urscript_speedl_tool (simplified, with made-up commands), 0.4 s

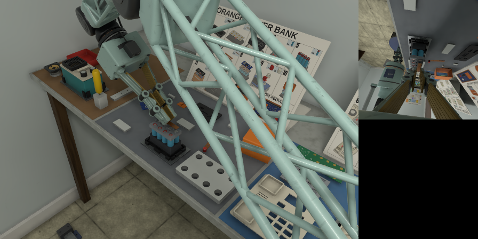R -30 529 663, 59 58 -56, 69 0 73, 11. Camera 643, 1 64 77, 100 -1 0

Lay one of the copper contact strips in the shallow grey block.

speedl(in_tool([0.015, -0.001, 0.013, -0.03, 0.01, -0.01]), a=5)
rq_move(244)
